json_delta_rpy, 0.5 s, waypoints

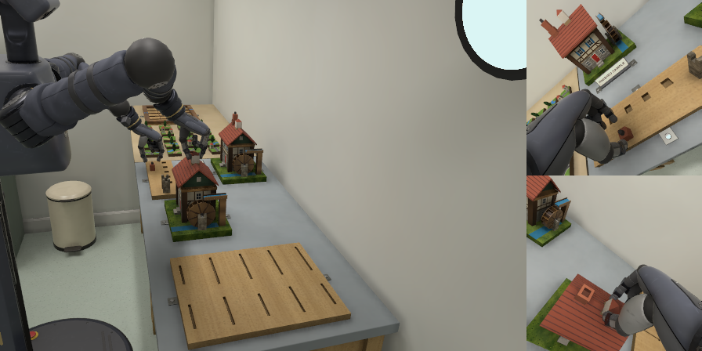R 468 -120 1059, 0 0 -100, 100 -9 0, 9, tips 15 29 124, 15 62 126, 6 45 63, -10 43 56, -22 41 51. L 403 255 914, 0 -1 -100, -100 10 0, 19, tips 15 -23 125, 15 -70 125, 6 -43 74, -10 -40 66, -22 -39 59. Base. Camera 163 -1264 1499, 39 84 -39, 92 -39 6

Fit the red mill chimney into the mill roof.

{"right": {"position": {"x": 2.7, "y": -0.1, "z": -0.2}, "rotation": {"roll": 1.9, "pitch": -0.9, "yaw": 0.0}, "grip": 0.00, "thumb": {"thumb_x": 0.8, "thumb_y": 9.0, "thumb_z": -2.1}, "index": {"index_x": 1.3, "index_y": -8.4, "index_z": -2.4}, "middle": {"middle_x": -0.1, "middle_y": 0.1, "middle_z": 0.0}, "ring": {"ring_x": -0.5, "ring_y": -0.4, "ring_z": -0.1}, "little": {"little_x": 0.4, "little_y": -0.1, "little_z": 0.3}}, "left": {"position": {"x": 0.5, "y": 1.2, "z": -18.8}, "rotation": {"roll": 0.5, "pitch": -0.1, "yaw": 0.5}, "grip": 0.10, "thumb": {"thumb_x": 0.1, "thumb_y": -7.0, "thumb_z": 0.0}, "index": {"index_x": 0.0, "index_y": 5.5, "index_z": 0.0}, "middle": {"middle_x": -0.2, "middle_y": -0.3, "middle_z": -0.4}, "ring": {"ring_x": 0.0, "ring_y": 0.0, "ring_z": 0.1}, "little": {"little_x": 0.2, "little_y": 0.0, "little_z": 0.0}}, "base": {"forward": 0.1, "left": 0.0, "turn_left": 0.0}}
